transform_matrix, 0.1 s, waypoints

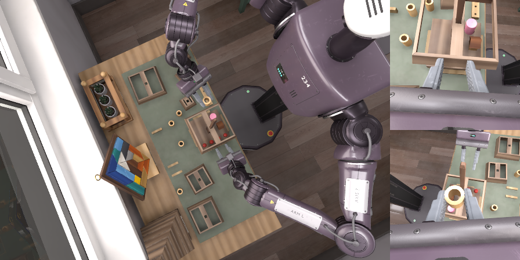R 396 -80 405, -19 68 -71, 96 27 0, 28. L 398 112 195, 0 -67 -75, -100 0 0, 36. Base. Camera 520 84 1191, -5 -11 -99, -90 44 0
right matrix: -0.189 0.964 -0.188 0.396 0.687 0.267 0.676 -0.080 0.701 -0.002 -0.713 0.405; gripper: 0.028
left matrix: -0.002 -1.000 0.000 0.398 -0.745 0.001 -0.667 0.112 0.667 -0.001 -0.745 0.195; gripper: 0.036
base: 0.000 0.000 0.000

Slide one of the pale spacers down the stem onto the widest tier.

right matrix: -0.194 0.962 -0.194 0.397 0.683 0.274 0.677 -0.036 0.705 -0.001 -0.710 0.424; gripper: 0.000
left matrix: -0.001 -1.000 0.002 0.398 -0.746 0.000 -0.666 0.112 0.666 -0.002 -0.746 0.195
